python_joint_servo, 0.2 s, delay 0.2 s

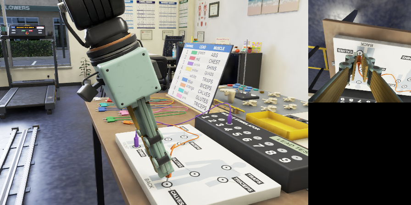R joints 54 52 96 43 25 -93, 632 -671 861, 36 0 -93, 0 100 0, 12. Torso joints 164. Base. Camera 454 -1122 1117, 33 91 -25, 94 -34 0
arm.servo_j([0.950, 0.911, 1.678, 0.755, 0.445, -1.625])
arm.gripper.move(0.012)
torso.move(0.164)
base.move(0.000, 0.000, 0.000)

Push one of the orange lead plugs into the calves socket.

arm.servo_j([0.951, 0.925, 1.678, 0.778, 0.434, -1.650])
arm.gripper.move(0.000)
